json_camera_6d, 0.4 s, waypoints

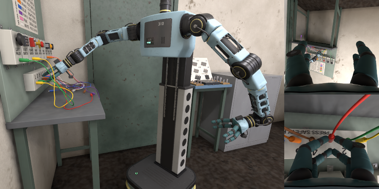R -576 -102 975, -75 62 -22, 44 23 -87, 9, tips 19 -13 129, 19 12 129, -19 6 127, -19 -6 127. L 406 192 846, -93 35 11, 2 36 -93, 112, tips 19 66 131, 19 -66 131, -19 -66 131, -19 66 131. Base. Camera 1101, 2 -97 -24
{"right": {"position": [-0.576, -0.102, 0.975], "rotation": [0.488, 0.752, 0.444, 0.441, 0.227, -0.868], "gripper": 0.009, "thumb": [0.019, -0.013, 0.129], "index": [0.019, 0.012, 0.129], "middle": [-0.019, 0.006, 0.127], "ring": [-0.019, -0.006, 0.127]}, "left": {"position": [0.406, 0.192, 0.846], "rotation": [0.368, 0.866, 0.338, 0.021, 0.356, -0.934], "gripper": 0.112, "thumb": [0.019, 0.066, 0.131], "index": [0.019, -0.066, 0.131], "middle": [-0.019, -0.066, 0.131], "ring": [-0.019, 0.066, 0.131]}, "base": [0.000, 0.000, 0.000]}

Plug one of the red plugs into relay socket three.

{"right": {"position": [-0.582, -0.101, 0.972], "rotation": [0.463, 0.770, 0.439, 0.441, 0.229, -0.868], "gripper": 0.000, "thumb": [0.019, -0.005, 0.126], "index": [0.021, -0.002, 0.123], "middle": [-0.019, -0.001, 0.124], "ring": [-0.019, 0.001, 0.124]}, "left": {"position": [0.406, 0.192, 0.847], "rotation": [0.368, 0.866, 0.338, 0.021, 0.356, -0.934], "gripper": 0.112, "thumb": [0.019, 0.066, 0.131], "index": [0.019, -0.066, 0.131], "middle": [-0.019, -0.066, 0.131], "ring": [-0.019, 0.066, 0.131]}, "base": [0.000, 0.000, 0.000]}
